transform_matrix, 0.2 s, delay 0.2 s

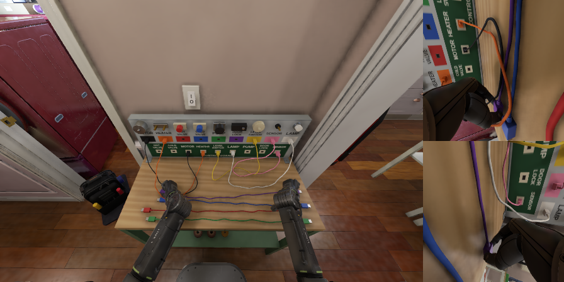R 440 -401 814, 0 -76 -65, 100 0 0, 5, tips 13 26 104, 13 52 105, 5 36 57, -8 34 51, -17 33 45. L 439 227 813, 11 76 -64, -99 14 0, 5, tips 13 -27 104, 13 -53 105, 5 -37 54, -8 -34 48, -18 -34 44. Base. Head 0 45. Camera 133 -1 1462, 71 0 -71, 0 -100 0
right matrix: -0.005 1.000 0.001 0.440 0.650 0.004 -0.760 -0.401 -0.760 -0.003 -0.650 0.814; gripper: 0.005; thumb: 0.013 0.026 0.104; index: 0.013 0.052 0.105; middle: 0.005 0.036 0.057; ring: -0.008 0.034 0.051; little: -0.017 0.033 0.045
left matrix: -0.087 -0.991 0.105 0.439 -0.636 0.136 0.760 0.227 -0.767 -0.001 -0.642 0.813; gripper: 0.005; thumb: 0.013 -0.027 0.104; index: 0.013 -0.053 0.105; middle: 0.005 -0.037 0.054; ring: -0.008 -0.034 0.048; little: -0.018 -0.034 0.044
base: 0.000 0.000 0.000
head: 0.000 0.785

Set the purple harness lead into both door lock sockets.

right matrix: -0.050 0.996 0.067 0.441 0.639 0.084 -0.764 -0.396 -0.767 0.005 -0.641 0.847; gripper: 0.000; thumb: 0.014 0.038 0.100; index: 0.015 0.040 0.101; middle: 0.006 0.037 0.053; ring: -0.008 0.035 0.048; little: -0.018 0.034 0.044
left matrix: -0.132 -0.976 0.170 0.443 -0.625 0.215 0.751 0.213 -0.770 -0.007 -0.639 0.861; gripper: 0.000; thumb: 0.014 -0.038 0.100; index: 0.015 -0.041 0.101; middle: 0.005 -0.037 0.053; ring: -0.009 -0.035 0.048; little: -0.018 -0.035 0.043
head: 0.002 0.787
